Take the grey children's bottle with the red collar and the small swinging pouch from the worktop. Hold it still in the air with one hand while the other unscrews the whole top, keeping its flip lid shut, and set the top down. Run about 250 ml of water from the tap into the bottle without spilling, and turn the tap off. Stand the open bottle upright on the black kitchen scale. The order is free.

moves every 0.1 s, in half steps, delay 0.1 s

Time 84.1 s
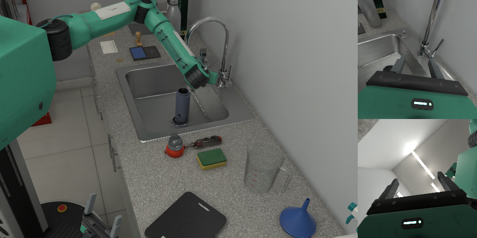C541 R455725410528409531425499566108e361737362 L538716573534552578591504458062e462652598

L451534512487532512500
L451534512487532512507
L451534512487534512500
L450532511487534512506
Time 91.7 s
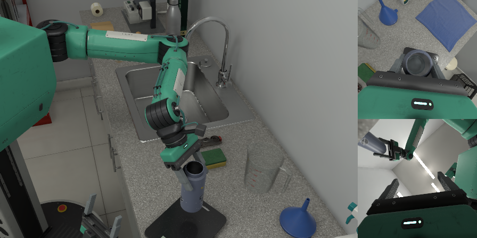C541 R455725410528409531425499566108e360738362 L521697406545582465439500421066e500659518

L500558497e496530493
L498550504e497520500
L498540504
L497532503
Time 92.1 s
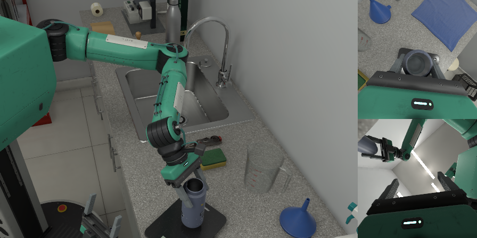C541 R455725410528409531425499566108e360737362 L522707405546582464438500421066e499663517

L499516501
hold
hold
hold
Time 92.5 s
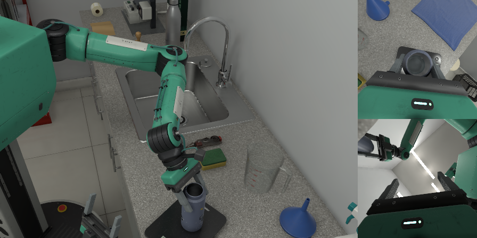C541 R455725410528409531425499566108e360738362 L522712405546581464438500421066e499665518

L499504501501500501534
hold
hold
hold
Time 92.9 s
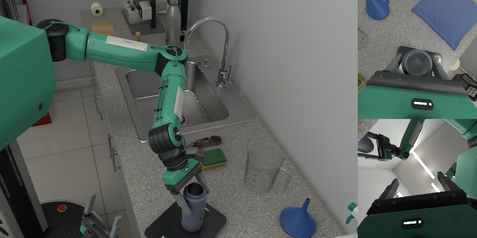C541 R455725410528409531425499566108e360738362 L522712405545582465438500421100e499666517

L494494503
L487480509
L478462517500500500508
L465438527
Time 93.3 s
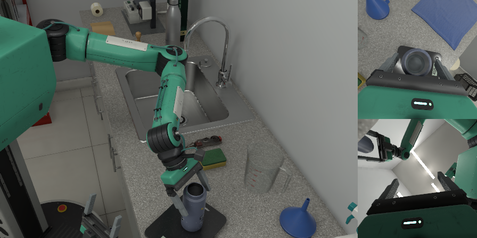C541 R455725410528409531425499566108e360738362 L520710406545582465438500421104e499664519

L453420535e505460526
L444414540
L440412544
L439414545
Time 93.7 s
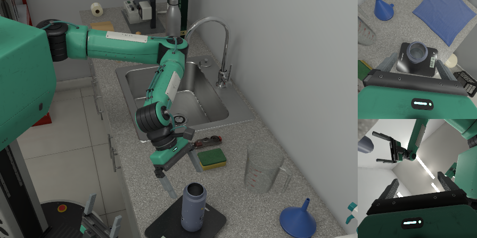C541 R455725410528409531425499566108e360738362 L511694413545582464438500421108e500656525

L443424544
L453440535e501464516
L466456525
L480476513
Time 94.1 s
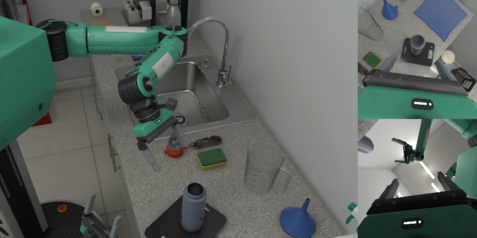C541 R455725410528409531425499566108e360738362 L501681421545582464438500421108e500650529

hold
hold
hold
hold
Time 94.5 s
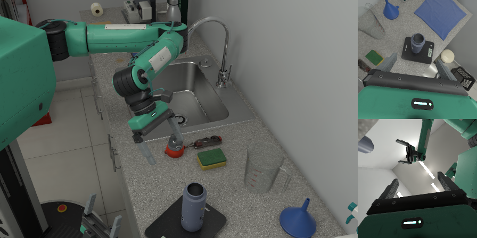C541 R455725410528409531425499566108e360738362 L499678422545582465438500421108e499648530

hold
hold
hold
hold
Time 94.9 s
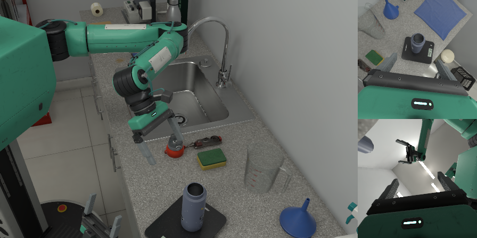C541 R455725410528409531425499566108e360738362 L499678422545582465438500421108e499648530

hold
hold
hold
hold
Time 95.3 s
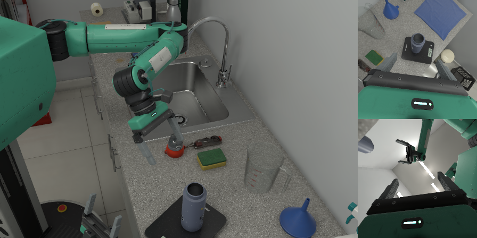C541 R455725410528409531425499566108e360738362 L499678422545582465438500421108e499648530

hold
hold
hold
hold
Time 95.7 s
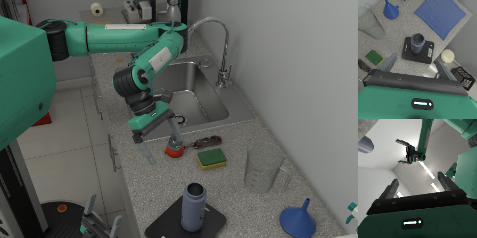C541 R455725410528409531425499566108e360738362 L499678422545582465438500421108e499648530

done
